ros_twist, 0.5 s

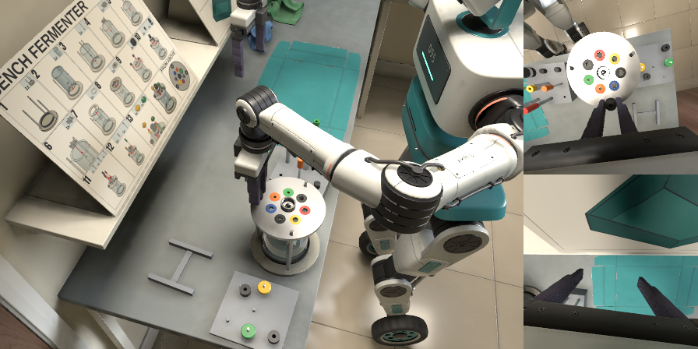R 550 -240 232, 0 0 -100, -39 -92 0, 128. L 518 212 197, 0 0 -100, 33 94 0, 25. Base. Camera 501 791 973, 1 -63 -77, -100 -2 0

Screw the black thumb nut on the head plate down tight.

right_twist: {linear: {x: 0.000, y: 0.000, z: 0.000}, angular: {x: 0.00, y: 0.00, z: 0.00}}
right_gripper: {position: 0.128}
left_twist: {linear: {x: 0.000, y: -0.002, z: 0.000}, angular: {x: 0.01, y: 0.00, z: -2.05}}
left_gripper: {position: 0.012}
cmd_vel: {linear: {x: 0.000, y: 0.000}, angular: {z: 0.000}}
